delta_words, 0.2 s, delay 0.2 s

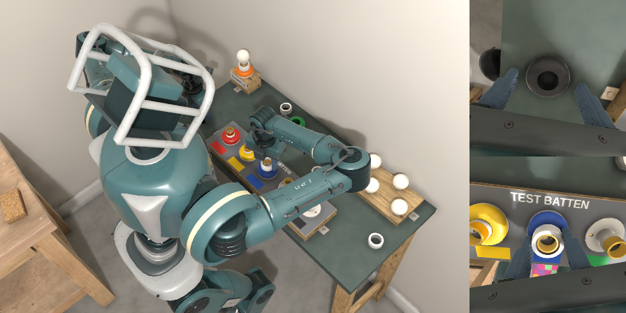R -22 1122 774, 0 100 0, 86 0 -51, 40. L -252 1166 1044, 0 100 0, 64 0 -77, 80. Base. Camera 1195, -9 81 58, 99 11 0

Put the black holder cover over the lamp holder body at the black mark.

R right 1 down 2 near 1 cw 56 close 10 L down 14 tipaway 0 close 23 B500500500
